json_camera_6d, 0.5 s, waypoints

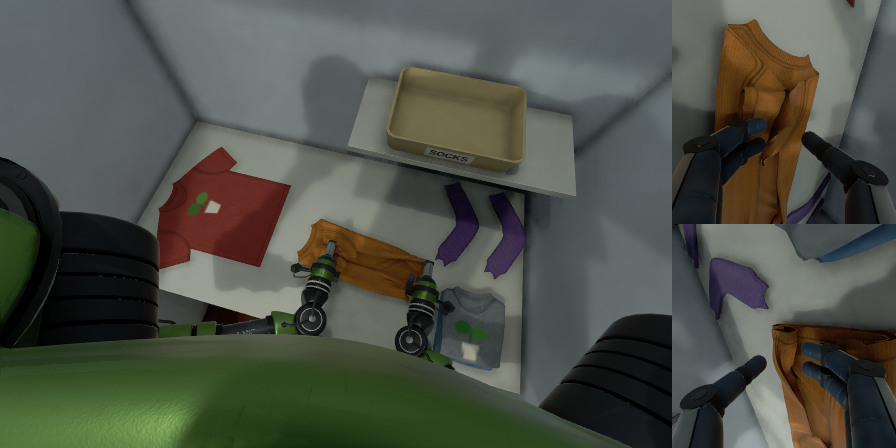R 240 138 853, 19 -34 92, -31 87 39, 36, tips 0 -27 145, 12 26 147, -12 26 147. L -12 90 862, 17 -31 94, 18 -92 -34, 36, tips 0 27 145, 12 -26 147, -12 -26 146. Base. Camera 891, 0 -40 -92
{"right": {"position": [0.240, 0.138, 0.853], "rotation": [0.931, 0.361, -0.055, -0.313, 0.867, 0.387], "gripper": 0.036, "thumb": [0.000, -0.027, 0.145], "index": [0.012, 0.026, 0.147], "middle": [-0.012, 0.026, 0.147]}, "left": {"position": [-0.012, 0.090, 0.862], "rotation": [-0.968, -0.230, 0.103, 0.184, -0.924, -0.335], "gripper": 0.036, "thumb": [0.000, 0.027, 0.145], "index": [0.012, -0.026, 0.147], "middle": [-0.012, -0.026, 0.146]}, "base": [0.000, 0.000, 0.000]}

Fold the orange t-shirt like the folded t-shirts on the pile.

{"right": {"position": [0.221, 0.141, 0.792], "rotation": [0.745, 0.644, -0.173, -0.663, 0.744, -0.085], "gripper": 0.036, "thumb": [0.000, -0.028, 0.146], "index": [0.012, 0.027, 0.147], "middle": [-0.012, 0.026, 0.147]}, "left": {"position": [-0.047, 0.084, 0.813], "rotation": [-0.997, -0.001, 0.075, 0.012, -0.989, 0.146], "gripper": 0.036, "thumb": [0.000, 0.028, 0.145], "index": [0.012, -0.026, 0.147], "middle": [-0.012, -0.027, 0.146]}, "base": [0.000, 0.000, 0.000]}
